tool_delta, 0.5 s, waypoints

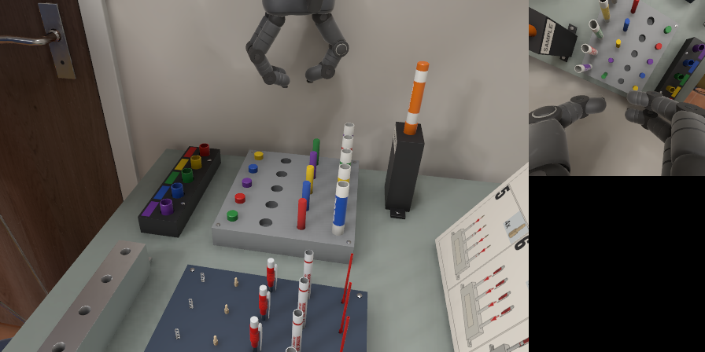R 51 265 696, 0 100 -1, -99 0 -17, 29, tips 0 -28 159, 15 24 160, -15 24 160. Camera 418, 0 55 84, 100 1 0

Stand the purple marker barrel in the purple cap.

R525436513500500500497t500503500i500500500m500500499
